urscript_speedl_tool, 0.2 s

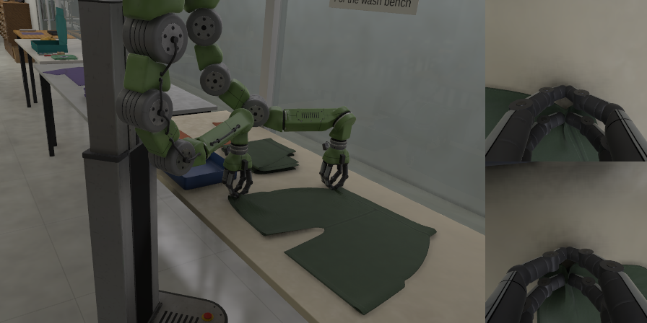R 16 640 1296, 0 100 0, 86 0 51, 0, tips 18 -4 146, 18 5 147, -18 8 145, -18 -8 145. L 369 643 1407, 0 100 0, 95 0 32, 0, tips 18 4 147, 18 -5 147, -18 -8 145, -18 7 144. Base. Camera 1459, 2 38 93, 100 -6 0

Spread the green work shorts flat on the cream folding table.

speedl(in_tool([-0.004, 0.005, -0.046, -0.09, 0.06, -0.01]), a=5) # right
rq_move(255) # right
set_thumb([0.000, 0.000, 0.000]) # right
set_index([0.000, 0.000, 0.000]) # right
set_middle([0.000, 0.000, 0.000]) # right
set_ring([0.000, 0.000, 0.000]) # right
speedl(in_tool([-0.004, 0.001, -0.029, -0.09, -0.01, 0.00]), a=5) # left
rq_move(255) # left
set_thumb([0.000, 0.000, 0.000]) # left
set_index([0.000, 0.000, 0.000]) # left
set_middle([0.000, 0.000, 0.000]) # left
set_ring([0.000, 0.000, 0.000]) # left
set_base([0.000, 0.000, 0.00])
